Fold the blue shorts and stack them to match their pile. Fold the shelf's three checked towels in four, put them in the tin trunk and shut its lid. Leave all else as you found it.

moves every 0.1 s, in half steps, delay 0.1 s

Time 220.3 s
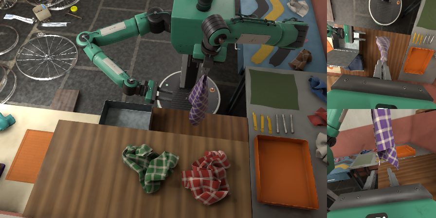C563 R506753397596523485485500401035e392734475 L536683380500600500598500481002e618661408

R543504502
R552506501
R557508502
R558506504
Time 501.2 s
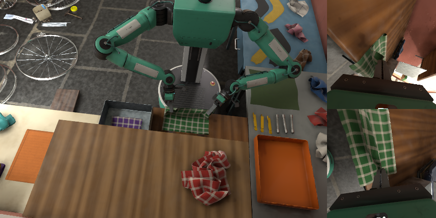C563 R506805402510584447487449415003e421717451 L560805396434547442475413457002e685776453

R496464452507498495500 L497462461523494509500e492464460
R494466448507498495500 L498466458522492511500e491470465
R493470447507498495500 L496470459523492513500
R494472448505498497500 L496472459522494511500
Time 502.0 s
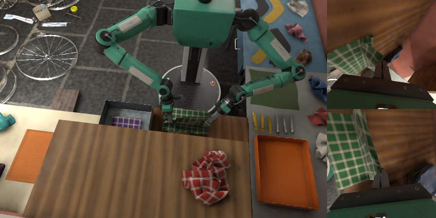C563 R504794380514588455486457411003e424707449 L558793378433555450489426433002e681766440

R498506497 L500506500495502496500
R500514514497502502500 L501516516490502492500
R500526529494502502500 L502528528482504488500
R501536538492500503500 L503536537475508485500e504520519
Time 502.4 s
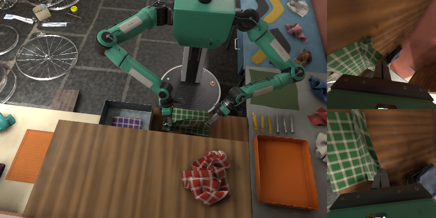C563 R504795378514588455486457411003e426707448 L558795377434555449487424436002e680767439

R501538540492500503500 L504538541477508487500
R501536540493502505500 L504536541480506492500
R502534542493502505500 L504536541482506495500
R505534543491502504500e498530497 L505534543482508498500
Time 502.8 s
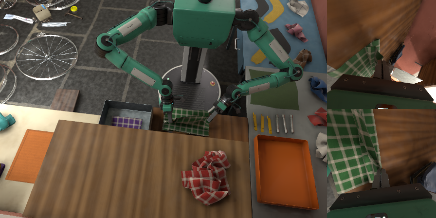C563 R504803386511586450486452413003e424713448 L558803385435552444477416450002e682772445

R505530543492502503500 L506532544483508500500
R503528544492500503500 L504530545483506500500
R502526542494500502500 L502526542484506498500
R501522538496500501500 L501522538486506500500e508520533
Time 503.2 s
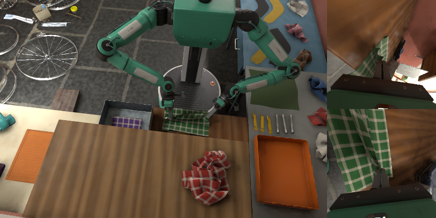C563 R506810395509583445487447416003e423720448 L560810394433545441474411462002e684779455

R500514529496500501500 L502516528488504501500
R499510520 L504510519493502500500
R500504510 L502504511496502501500
hold
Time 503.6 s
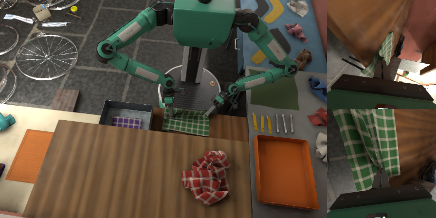C563 R506814401509582443487444418003e421725450 L560814400431540440473408471002e686783461

L499500503499500498500
hold
hold
R499488496 L500486493506498501500
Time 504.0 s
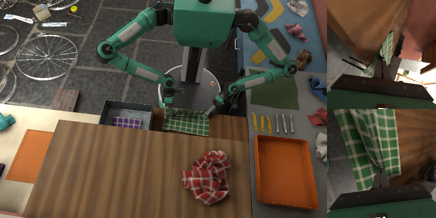C563 R506814401509582443487444418003e421725450 L560814400431539439473408472002e686783462

R500476486503500501500e507474495 L500474483510496500500
R498462475506500498500e509456496 L499462474514494500500
R497452468509500499500e506450498 L499452467518494502500
R498446465509500499500e509454499 L499444462521492503500
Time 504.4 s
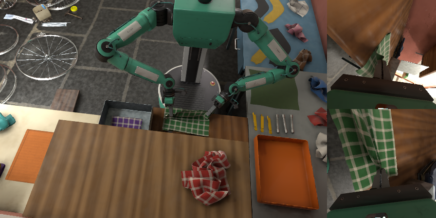C563 R506810398509583445487446417003e422720449 L560810397433543440474410465002e685780456

R498450465509500499500e511454498 L499446462523492501500
R496454462508500497500 L496450462524492503500
R496452455508500497500 L494452456524492508500
R495456453508500497500 L495456453526492509500
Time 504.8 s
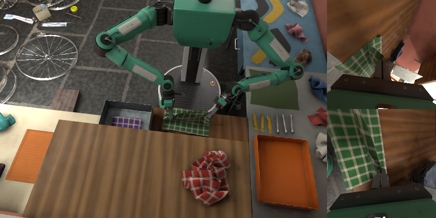C563 R505799390511586450486452413003e423710449 L559799388435552444478417449002e683771446

R495458450507498495500 L496456452526492509500
R494462448508498494500 L496458452524492508500e482464459
R494464448508498494500 L495462450525492505500
R493474444508498494500e520490486 L494472446522494500500
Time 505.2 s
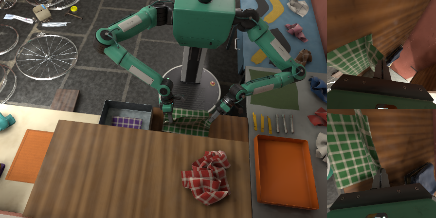C563 R504791379514589456486458410003e425705449 L558790377435558451486427433002e680764437

R492484442509498496500e524504479 L492482442518494495500
R493490444508500497500e521514478 L494488446517494493500
R495492453507500495500e520518479 L493488454515496494500
R496492466e516514484 L495490467511498495500
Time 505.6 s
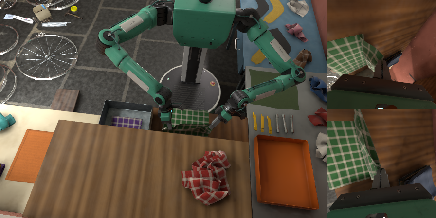C563 R503787366517591462485465408003e429705446 L557786365439567457488439422002e673758429

R495492479502500499500e509508492 L498494479507498495500
R499500498e504508495 L500502500500500500500
R501510516498500501500e498502501 L502508518492502503500
R504518534494500502500 L504516534487504506500
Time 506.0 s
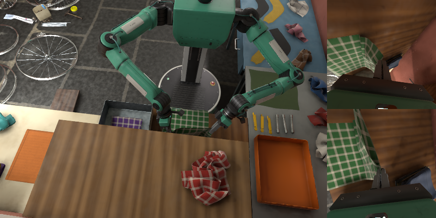C563 R502786361519592465485467407003e431706444 L556786360441570460487443419002e670757425

R503520544492500503500 L505522543484504508500
R503526547493500505500 L505526547480504506500
R503528544493502505500 L504528548478506503500
R503532544493502505500 L504530545479508497500
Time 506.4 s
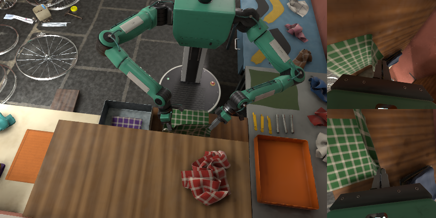C563 R503791369517590460486462408003e428706446 L557790368437562454488433426002e676762432

R502532545491502504500 L503532544478508493500
R502532545491502504500 L503532544477506491500e514522527
R502532545491502504500 L503532544476506492500
R503530544491500504500 L503532544478508493500
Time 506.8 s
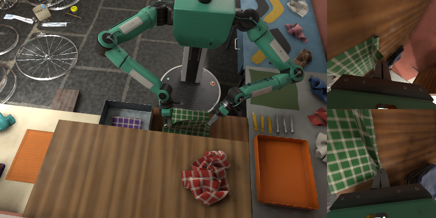C563 R504798378514588455486456411003e426708447 L558797377436556448482423439002e680768439

R503530544492500506500e494522499 L504534545479508495500
R503530544493502505500e496522498 L504534545481506496500
R504530545492502503500e499530498 L506532544482506498500
R503532547492502503500e496536501 L504532545484508498500
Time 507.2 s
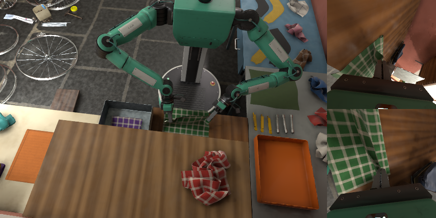C563 R505805387511585449487450414003e424713448 L559805386435550443476415453002e682774447

R504528545492500503500e496536501 L503530544484508498500
R504522541494500502500e494530502 L504526541483506500500
R501520538496500501500e497528502 L504522538484506501500
R500516529496500501500e498520501 L503516529488504501500
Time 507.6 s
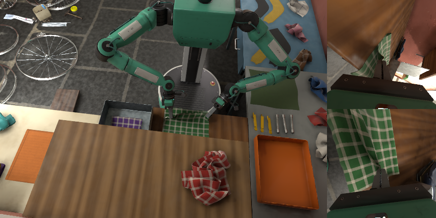C563 R506811397509583445487446417003e423720448 L560811395432543441473410465002e685780456

R499512520 L502512521493502500500
R500504510 L501504512496502501500
hold
L501498502499500498500
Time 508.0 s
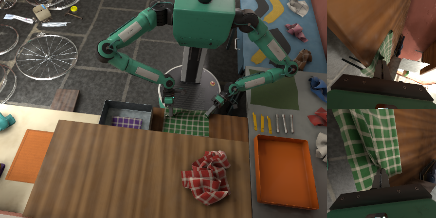C563 R506814401509582443487444418003e422723449 L560814400430539440473408471002e686783462

hold
hold
R499500506 L501500504
R500502510 L500502507498500501500
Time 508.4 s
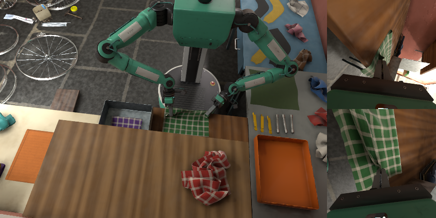C563 R506814401509582443487444418003e422723449 L560814400431539440473408472002e686783462

R500506514 L501504512497502499500
R501506516 L501506516494502499500
R500506514 L501506516
R500506514 L500504514497500499500
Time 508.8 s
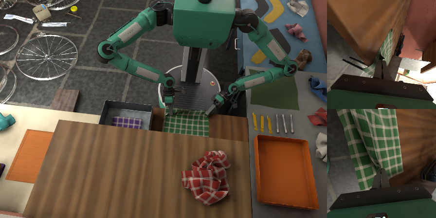C563 R506815403509582443487444418003e422725449 L560815402430538439472408474002e686784464

R500504510 L501502512
R500502507 L501502509497502499500
hold
R499500503
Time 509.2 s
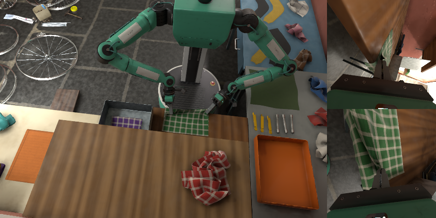C563 R507816405509582443487444418003e422726449 L560816404430538439472407475002e686785466

hold
hold
hold
hold
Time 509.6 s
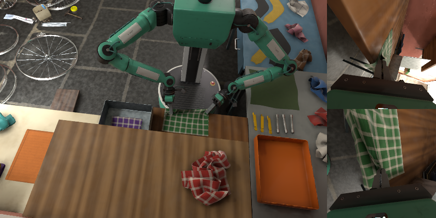C563 R507816405509582443487444418003e422726449 L560816404430537439472407476002e686785466

hold
hold
hold
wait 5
R499498503500500500507 L499496503500500500510
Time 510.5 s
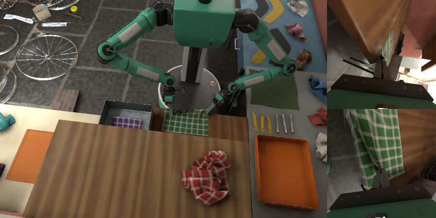C563 R507816405509582443487444418003e422726449 L560816404430537439472407476002e686785466

R499498503500500500517 L499494503500500500514
R498496504
R499496506 L501498502
R498492508
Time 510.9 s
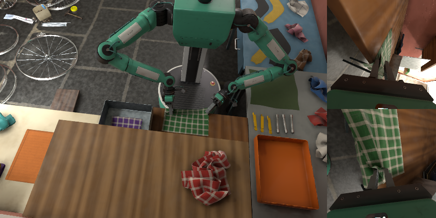C563 R506816405509582443487444418020e421726449 L560815404430537439472407475016e686785466

R497488514
R496482519 L505498507
R495474525498500501503 L511498512
R495462525499496503500e491468511 L517496518e515484511
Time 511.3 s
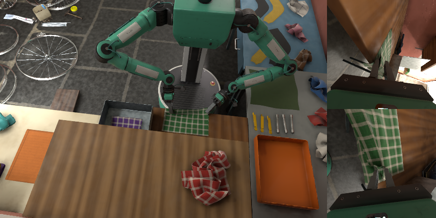C563 R506814408509582443487444418020e420725451 L561815404430537439472407475016e687785466

R497454521503490505500e491456511 L522496521500500500503e518480516
R503452508507480507503e490458514 L523496523e521482520
R507454495508472509505e493466514 L525496522500500500508
R507456488508470512500 L523498523500504500500
